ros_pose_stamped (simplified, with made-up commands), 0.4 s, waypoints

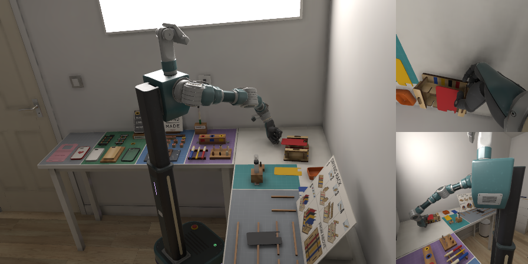R 611 -227 53, 10 -95 -30, -5 30 -95, 16, tips 17 25 107, 17 68 108, 6 44 74, -10 40 66, -22 39 60. Base. Camera -796 -1478 1115, 49 74 -46, 80 -59 -11
pose: {position: {x: 0.6107, y: -0.2269, z: 0.0531}, orientation: {x: -0.049, y: 0.804, z: -0.591, w: 0.026}}
gripper: {position: 0.0156}
thumb: {thumb_x: 0.0169, thumb_y: 0.0252, thumb_z: 0.1067}
index: {index_x: 0.0175, index_y: 0.0679, index_z: 0.1078}
middle: {middle_x: 0.0060, middle_y: 0.0437, middle_z: 0.0744}
ring: {ring_x: -0.0100, ring_y: 0.0404, ring_z: 0.0663}
little: {little_x: -0.0217, little_y: 0.0391, little_z: 0.0599}
base: {forward: 0.0000, left: 0.0000, turn_left: 0.000}

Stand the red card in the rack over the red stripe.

pose: {position: {x: 0.6110, y: -0.2291, z: 0.0521}, orientation: {x: -0.050, y: 0.806, z: -0.590, w: 0.027}}
gripper: {position: 0.0145}
thumb: {thumb_x: 0.0169, thumb_y: 0.0276, thumb_z: 0.1067}
index: {index_x: 0.0175, index_y: 0.0655, index_z: 0.1079}
middle: {middle_x: 0.0067, middle_y: 0.0439, middle_z: 0.0742}
ring: {ring_x: -0.0100, ring_y: 0.0404, ring_z: 0.0664}
little: {little_x: -0.0209, little_y: 0.0392, little_z: 0.0593}
